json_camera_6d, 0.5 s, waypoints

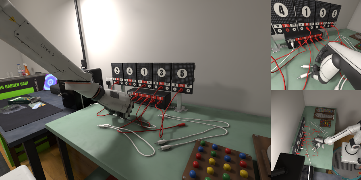R -77 122 684, 0 71 71, 99 -10 10, 3, tips 24 49 154, 25 85 157, 8 62 106, -14 57 94, -30 56 84. Base. Camera 1097, -6 -96 -28
{"arm": {"position": [-0.077, 0.122, 0.684], "rotation": [-0.137, -0.702, 0.699, 0.991, -0.096, 0.097], "gripper": 0.003, "thumb": [0.024, 0.049, 0.154], "index": [0.025, 0.085, 0.157], "middle": [0.008, 0.062, 0.106], "ring": [-0.014, 0.057, 0.094], "little": [-0.030, 0.056, 0.084]}, "base": [0.000, 0.000, 0.000]}

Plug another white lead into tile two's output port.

{"arm": {"position": [-0.069, 0.128, 0.707], "rotation": [-0.126, -0.703, 0.700, 0.992, -0.093, 0.086], "gripper": 0.003, "thumb": [0.024, 0.049, 0.154], "index": [0.025, 0.084, 0.157], "middle": [0.008, 0.062, 0.106], "ring": [-0.014, 0.058, 0.094], "little": [-0.030, 0.056, 0.084]}, "base": [0.000, 0.000, 0.000]}
